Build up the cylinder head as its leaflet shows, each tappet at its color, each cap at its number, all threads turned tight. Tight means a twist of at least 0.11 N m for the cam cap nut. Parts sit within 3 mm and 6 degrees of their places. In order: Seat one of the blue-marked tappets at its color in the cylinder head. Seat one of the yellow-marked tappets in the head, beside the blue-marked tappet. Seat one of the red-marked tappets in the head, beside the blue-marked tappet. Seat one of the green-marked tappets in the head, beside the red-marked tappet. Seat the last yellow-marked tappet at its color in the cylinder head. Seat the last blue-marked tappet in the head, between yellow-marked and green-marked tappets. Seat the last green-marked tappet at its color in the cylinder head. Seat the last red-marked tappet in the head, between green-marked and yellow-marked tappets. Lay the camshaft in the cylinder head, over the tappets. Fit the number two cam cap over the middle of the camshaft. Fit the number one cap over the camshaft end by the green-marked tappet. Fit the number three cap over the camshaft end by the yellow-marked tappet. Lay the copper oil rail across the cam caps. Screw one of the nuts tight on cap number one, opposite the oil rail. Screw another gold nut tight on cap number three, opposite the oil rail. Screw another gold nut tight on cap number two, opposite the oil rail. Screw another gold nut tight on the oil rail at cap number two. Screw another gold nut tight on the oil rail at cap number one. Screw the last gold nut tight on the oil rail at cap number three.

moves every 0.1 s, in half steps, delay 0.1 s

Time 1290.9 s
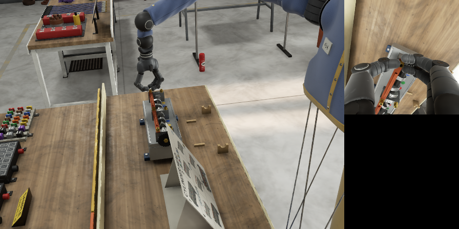C532 R456722677500600500592500540002t500485659i515508658m485513660e549595717

R509498496500594500500m500493497e503516505
R511498495500594500500t500508496m500492497e504518502
R510498493500596500500e502518503
R510498493500594500500e501518502
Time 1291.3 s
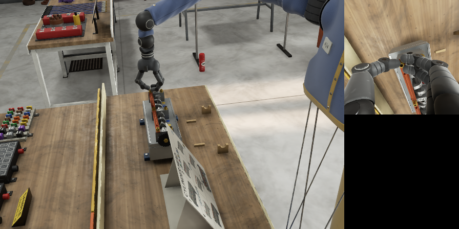C532 R457722677500600500595500470001t500486659i515506658m485514660e551598719

R509498492500594500500e497512499
R508498490500594500500e497518499
R505500490500596500500e495514496
R505500490500594500500e496516498
